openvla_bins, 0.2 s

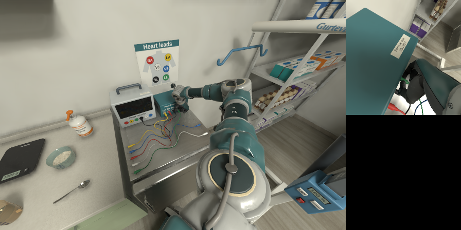R 39 -26 872, -40 63 67, 82 -7 56, 0, tips 18 35 106, 19 55 108, 7 45 62, -10 43 56, -22 42 51. Base. Head -53 44. Camera 1476, 0 -71 -70

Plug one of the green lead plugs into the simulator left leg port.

125 124 132 127 131 130 1 128 128 128 128 128 128 128 128 128 128 128 128 128 128 128 128 128 128 128 128
